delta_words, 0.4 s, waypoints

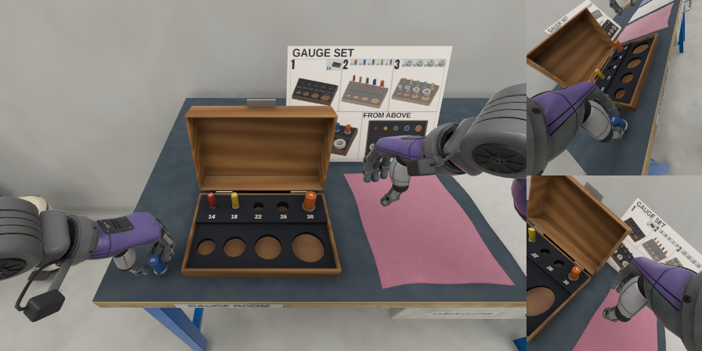R 213 330 292, 0 100 0, -17 0 99, 41, tips 15 19 125, 21 75 125, 4 74 126, -12 75 122. L -198 422 192, 0 100 0, -68 0 -73, 16, tips 15 -29 124, 21 -65 125, 4 -55 126, -13 -51 122. Base. Head 0 46. Camera 1291, 0 72 70, 100 0 0

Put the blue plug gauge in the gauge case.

R open 1t500500500m500500500r500500500 L right 1 up 9 close 16t500489498i499507499m501502498r500496500 B500500500 E500500
